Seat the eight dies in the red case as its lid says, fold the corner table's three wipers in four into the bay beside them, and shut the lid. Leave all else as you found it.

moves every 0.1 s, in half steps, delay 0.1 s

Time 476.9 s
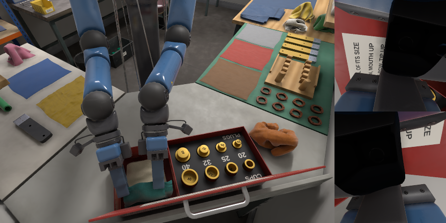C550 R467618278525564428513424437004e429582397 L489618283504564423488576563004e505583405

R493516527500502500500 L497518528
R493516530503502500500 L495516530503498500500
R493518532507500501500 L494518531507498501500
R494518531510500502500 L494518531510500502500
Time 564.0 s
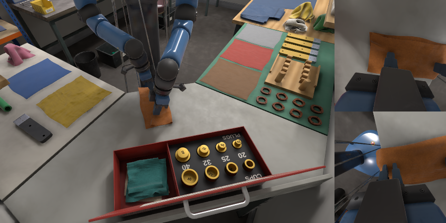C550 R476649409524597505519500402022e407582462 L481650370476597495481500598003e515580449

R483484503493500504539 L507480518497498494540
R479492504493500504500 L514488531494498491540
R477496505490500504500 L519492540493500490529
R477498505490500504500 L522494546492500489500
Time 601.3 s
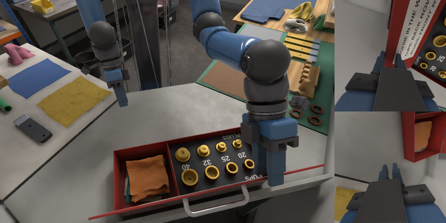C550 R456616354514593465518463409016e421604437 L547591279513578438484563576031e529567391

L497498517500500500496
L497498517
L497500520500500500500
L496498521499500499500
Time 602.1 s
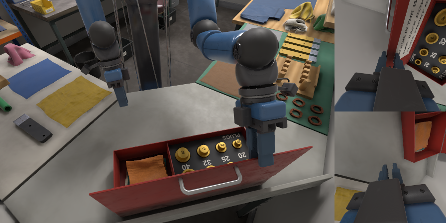C550 R456616354514593465518463409016e421604437 L545590287513577437485564575023e528575397

L496500521
L497500514
hold
hold
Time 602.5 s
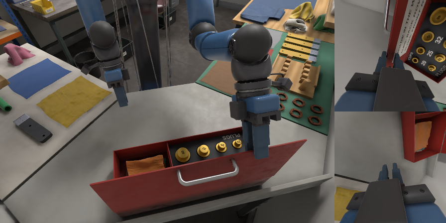C550 R456616354514593465518463409016e421604437 L544590291513576436485565575023e528579400

hold
hold
L497498511497500500497
L495500524497500500495
L493504532497500500500
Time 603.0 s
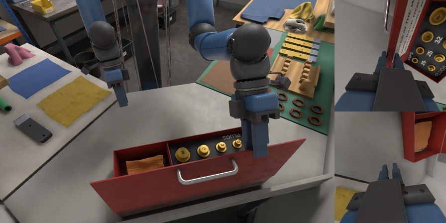C550 R456616354514593465518463409016e421604437 L544590292513575436485566574023e527580401

L491506537497500500500
L491510539496500499500
L491512539
L491514539497500500500
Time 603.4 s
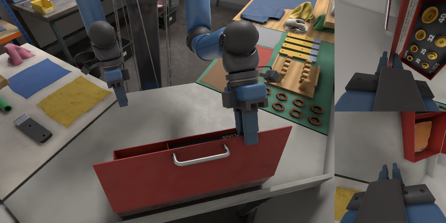C550 R456616354514593465518463409016e421604437 L542592301514574434485568572018e526586408

L491516539496500499500
L492518538496500499500
L492520538497500500500
L493522535497500500500
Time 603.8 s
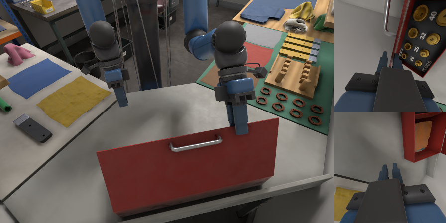C550 R456616354514593465518463409016e421604437 L541595309514572432486570570018e525593417

L493524535496500499500
L493528535
L493530535497500500500
L494532534497500500500
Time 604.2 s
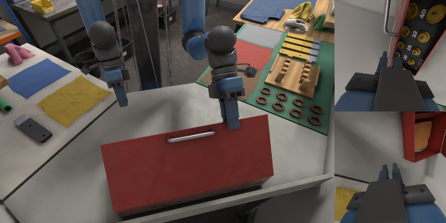C550 R456616354514593465518463409016e421604437 L539601317514570430486571569018e523598427

L493536532497500500500
L494538531496500499500
L494538528496500499500
L495538524
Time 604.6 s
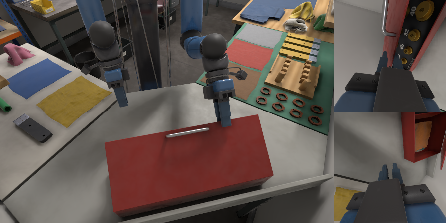C550 R456616354514593465518463409016e421604437 L538610324515568428487573567018e522603437

L497536520497500500500
L497534517
L497530514497500500500
L496528513
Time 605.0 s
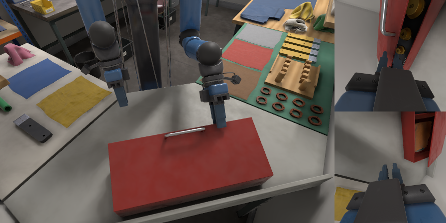C550 R456616354514593465518463409016e421604437 L537618328515567427487574565018e521605446

L497524511499500499500
L499512507
hold
L500498500
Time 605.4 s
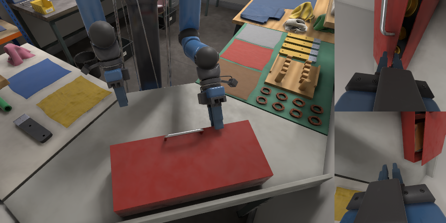C550 R456616354514593465518463409016e421604437 L536622330515566426487575565018e521606450

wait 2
L500506503
L499516504497500500500
L497520506
L499516504
L499514504
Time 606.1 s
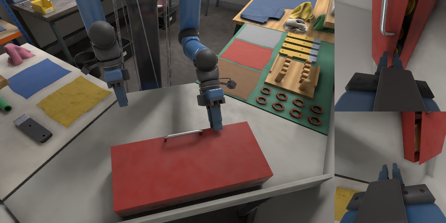C550 R456616354514593465518463409016e421604437 L536625331515565426487576564018e520606452

L499512504
L499510504497500500500
L499508504
L500504506
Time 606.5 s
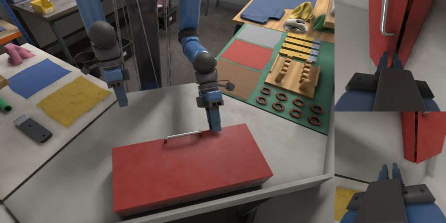C550 R456616354514593465518463409016e421604437 L536628332515565425487576563018e520606454

L500502506
L499502507
L497500508
L498500513
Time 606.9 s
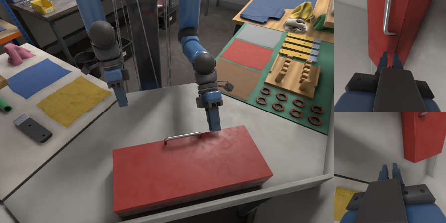C550 R456616354514593465518463409016e421604437 L536629333515564425487577563018e520606455

L498500516
L497496517
L496490516
L497494511
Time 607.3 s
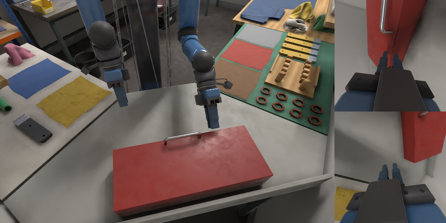C550 R456616354514593465518463409016e421604437 L535629336515564425487577563018e520607458

L499498504
hold
hold
hold
R499496507499500499540 L498492510503500500540
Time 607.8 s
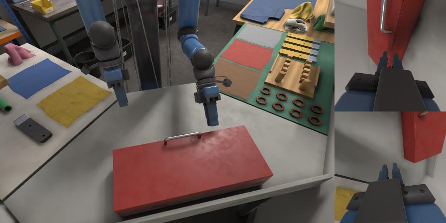C550 R456616354514593465518463409016e421604437 L535628337515564425487577563018e520607459

R498494513499500499540 L495486524506500500540
R498492516500500500540 L492478538510500502540
R498492516500500500540 L491472548511500503540
R498492516500500500540 L491470551514500503540
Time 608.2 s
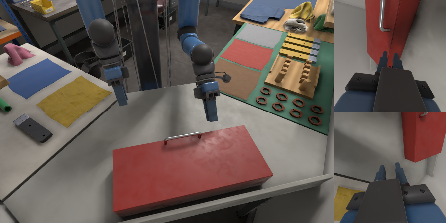C550 R456615356514592464518462409037e420605438 L534625342515567428487574566019e520607461

R497492517500500500540 L491470551514500503540
R497492517500500500531 L490470549514500503540
R498492516 L488472551514500503531
R498492516 L489470552514500503500
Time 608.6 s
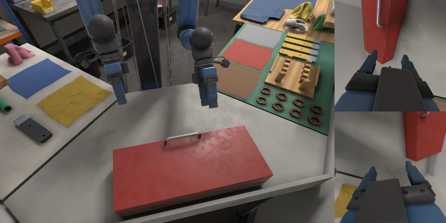C550 R455614359515592464518462409091e419605440 L532618353513575435485567573077e519607465

R498492516 L491470551513500504500
R498494516 L492476538511500503500
R498494513 L495484527507500501500
R499496507 L497492514504500501500
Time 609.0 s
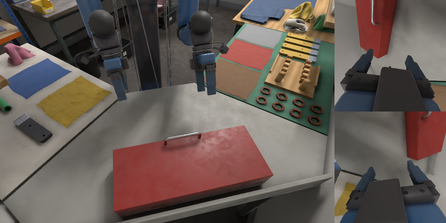C550 R455612363515592464518462409094e419605442 L530612364512581442484559579094e519607466

hold
hold
hold
hold
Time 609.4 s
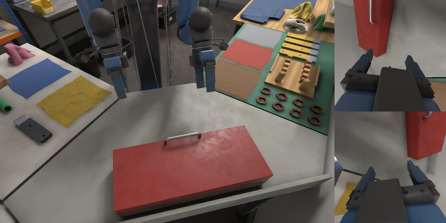C550 R455612364515592464518462409094e419605443 L530611366511582444484557580094e519607466

hold
hold
hold
hold
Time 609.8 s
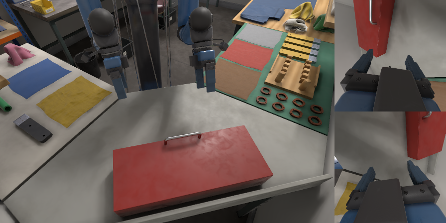C550 R455612364515592464518462409094e419605442 L530611366511582444484557580094e519607466

hold
hold
hold
hold
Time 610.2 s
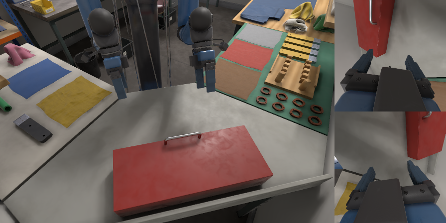C550 R455612364515592464518462409094e419605442 L530611366511582444484557580094e519607466

done
